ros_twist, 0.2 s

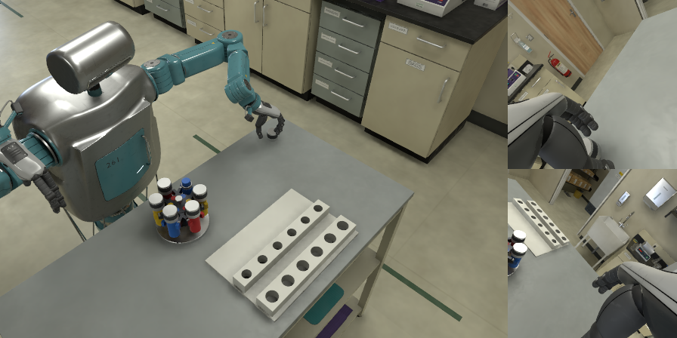R 299 -314 322, 0 0 -100, 100 -1 0, 96, tips 15 -12 123, 21 106 124, 4 106 125. L 443 400 75, 1 -1 -100, -52 -85 1, 48, tips 15 -15 124, 21 -78 125, 5 -79 125. Base. Camera 1035 -568 1016, -40 59 -70, 83 56 1

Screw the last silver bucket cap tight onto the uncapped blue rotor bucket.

right_twist: {linear: {x: 0.000, y: 0.000, z: 0.000}, angular: {x: 0.00, y: 0.00, z: 0.00}}
right_gripper: {position: 0.096}
right_thumb: {thumb_x: 0.000, thumb_y: 0.000, thumb_z: 0.000}
right_index: {index_x: 0.000, index_y: 0.000, index_z: 0.000}
right_middle: {middle_x: 0.000, middle_y: 0.000, middle_z: 0.000}
left_twist: {linear: {x: -0.055, y: 0.156, z: -0.052}, angular: {x: -0.04, y: -0.01, z: 1.51}}
left_gripper: {position: 0.049}
left_thumb: {thumb_x: 0.000, thumb_y: 0.000, thumb_z: 0.000}
left_index: {index_x: 0.000, index_y: 0.000, index_z: 0.000}
left_middle: {middle_x: 0.000, middle_y: 0.000, middle_z: 0.000}
cmd_vel: {linear: {x: 0.000, y: 0.000}, angular: {z: 0.00}}
